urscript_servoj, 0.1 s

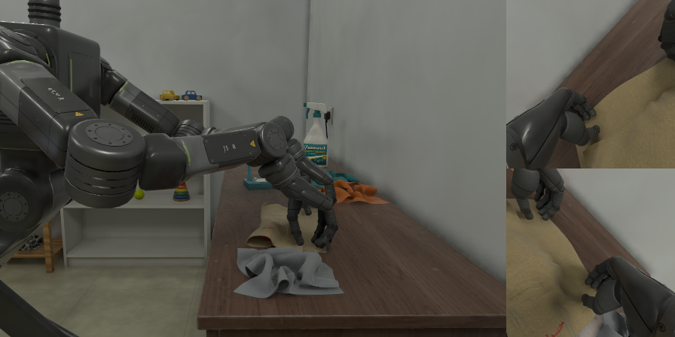R joints 59 38 -65 89 41 -62 41, 580 -179 816, 0 0 -100, 99 16 0, 18, tips 15 30 124, 21 63 125, 4 63 125, -12 64 121, -27 66 109. L joints 55 6 -46 65 23 -67 25, 635 24 815, 1 0 -100, -97 25 -1, 18, tips 15 -30 124, 21 -63 125, 4 -63 125, -13 -64 122, -28 -66 109. Torso joints 276. Base. Camera 429 -964 1108, 5 98 -18, 100 -4 1
servoj([1.0351, 0.6658, -1.1413, 1.5587, 0.7129, -1.0893, 0.7174]) # right
rq_move(207) # right
set_thumb([0.015, 0.030, 0.124]) # right
set_index([0.021, 0.063, 0.125]) # right
set_middle([0.004, 0.063, 0.125]) # right
set_ring([-0.012, 0.064, 0.121]) # right
set_little([-0.027, 0.066, 0.109]) # right
servoj([0.9651, 0.1025, -0.8053, 1.1356, 0.4089, -1.1721, 0.4429]) # left
rq_move(208) # left
set_thumb([0.015, -0.030, 0.124]) # left
set_index([0.021, -0.063, 0.125]) # left
set_middle([0.004, -0.063, 0.125]) # left
set_ring([-0.013, -0.064, 0.122]) # left
set_little([-0.028, -0.066, 0.109]) # left
set_torso([0.276])
set_base([0.000, 0.000, 0.0000])

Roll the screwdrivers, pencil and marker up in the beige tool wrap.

servoj([1.0351, 0.6586, -1.1432, 1.5482, 0.7102, -1.0862, 0.7168]) # right
rq_move(209) # right
set_thumb([0.016, 0.031, 0.124]) # right
set_index([0.022, 0.064, 0.125]) # right
set_middle([0.004, 0.064, 0.125]) # right
set_ring([-0.012, 0.064, 0.122]) # right
servoj([0.9645, 0.1009, -0.8058, 1.1266, 0.4099, -1.1673, 0.4404]) # left
rq_move(205) # left
set_thumb([0.015, -0.030, 0.125]) # left
set_index([0.021, -0.064, 0.126]) # left
set_middle([0.004, -0.063, 0.126]) # left
